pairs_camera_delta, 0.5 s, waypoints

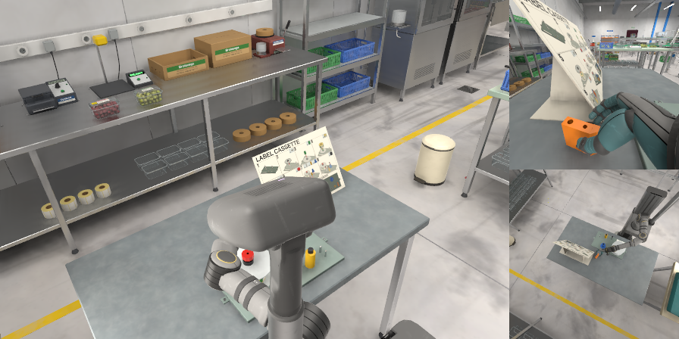R 26 196 1519, -22 24 95, 93 -23 27, 34, tips 13 16 105, 17 63 105, 4 62 105. Base. Camera 1062, -4 -83 -55

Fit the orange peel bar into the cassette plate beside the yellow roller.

position x=-4 y=+7 z=+19 rotation rx=+0.0 ry=-0.1 rz=+0.0 grip=+1 thumb thumb_x=+0 thumb_y=+0 thumb_z=+0 index index_x=+1 index_y=+0 index_z=+0 middle middle_x=+0 middle_y=+0 middle_z=+0 | base forward=+0 left=+0 turn_left=+0.0
